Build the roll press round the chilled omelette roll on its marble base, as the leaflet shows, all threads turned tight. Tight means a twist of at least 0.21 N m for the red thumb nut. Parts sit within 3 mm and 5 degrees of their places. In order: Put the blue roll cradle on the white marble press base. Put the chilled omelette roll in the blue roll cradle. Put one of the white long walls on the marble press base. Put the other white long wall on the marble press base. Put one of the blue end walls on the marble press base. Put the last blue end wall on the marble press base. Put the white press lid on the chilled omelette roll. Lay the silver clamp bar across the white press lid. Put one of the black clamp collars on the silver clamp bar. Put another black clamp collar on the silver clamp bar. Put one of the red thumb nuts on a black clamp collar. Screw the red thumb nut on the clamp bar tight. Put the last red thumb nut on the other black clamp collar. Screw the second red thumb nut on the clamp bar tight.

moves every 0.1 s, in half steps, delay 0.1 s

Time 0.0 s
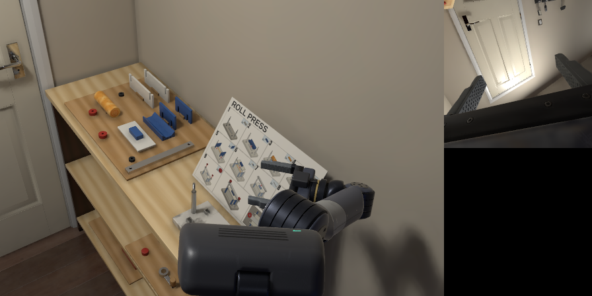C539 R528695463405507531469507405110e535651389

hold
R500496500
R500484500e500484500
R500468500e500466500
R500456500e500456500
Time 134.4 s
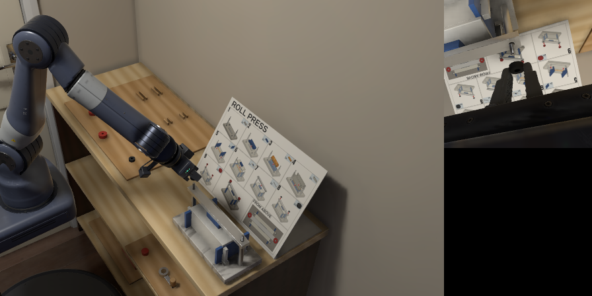C539 R492737509546581536439499579020e404630501

R500508500
hold
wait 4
R498500502
hold
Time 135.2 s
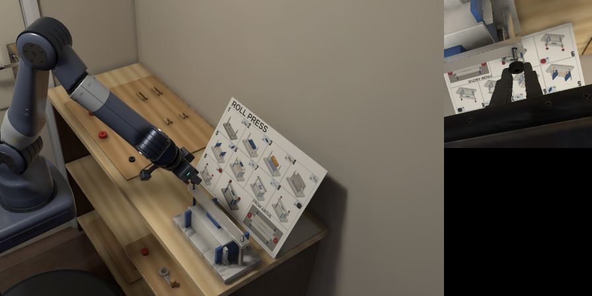C539 R492739509546582535440500580020e406631501

hold
hold
R498502500
R498506498
R498508498
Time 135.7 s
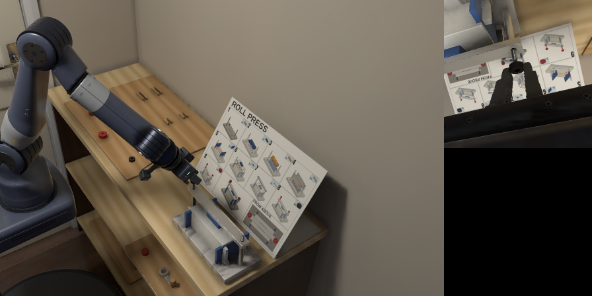C539 R492739509546582535440500580020e406631501

R498508500
R498506500
R498506500
R500508500
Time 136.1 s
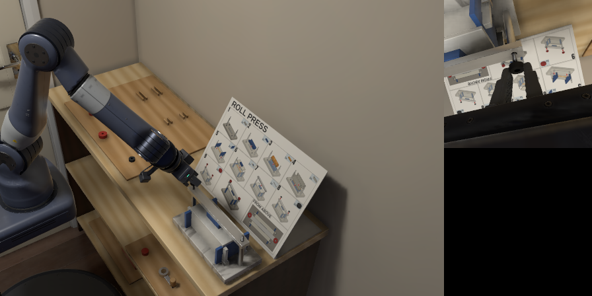C539 R492741509546582535440500580020e407632501

R500510500
R500510500
R498510500
R498510500
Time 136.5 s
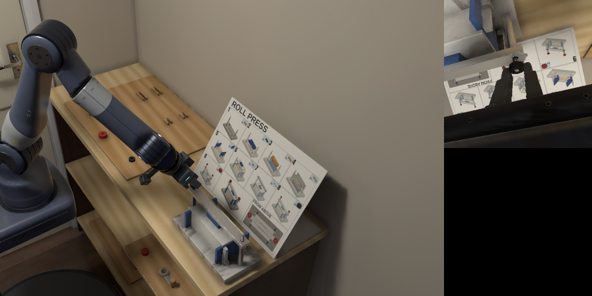C539 R492743509546582535440500580020e409632500

R500510500
R500510500
R500508500
R498506498
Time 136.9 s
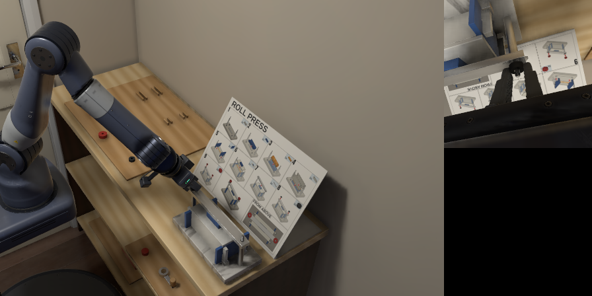C539 R492746509546582535440500580020e411633500

R498504498
R500504500
R500504500500500500500
R500500500
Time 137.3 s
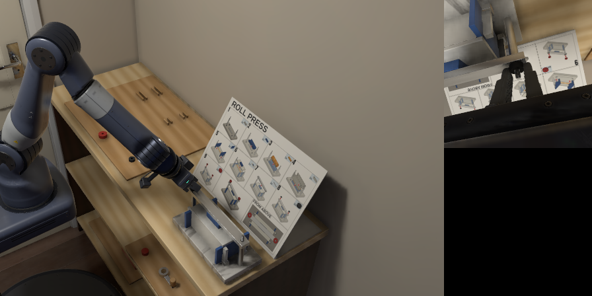C539 R492746509546582535440500580020e411633500

hold
hold
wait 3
R500500500500500500511
hold
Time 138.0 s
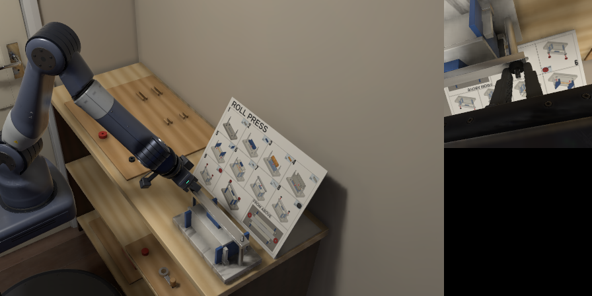C539 R492746509546582535439500580020e411633500

hold
hold
R498498500
R498482500
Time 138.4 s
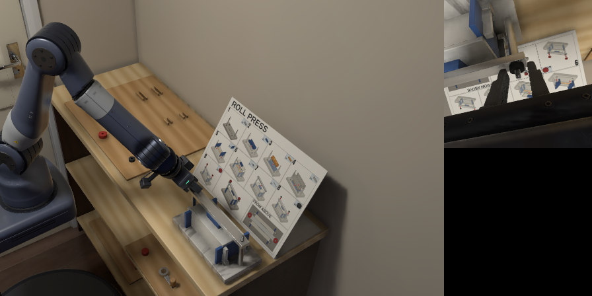C539 R492746509546582535439500580031e411634500

R498460500
R491446508500498500500
R479448518500494500500
R460464537500490500500
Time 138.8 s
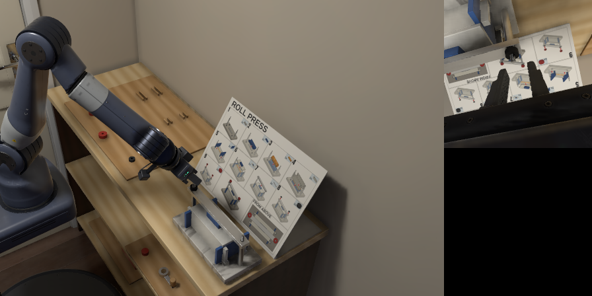C539 R491737510546582536439500579031e406631501

R441488557498486500500
R429504569498482502500
R423508572500482502513
R423514572500482502500
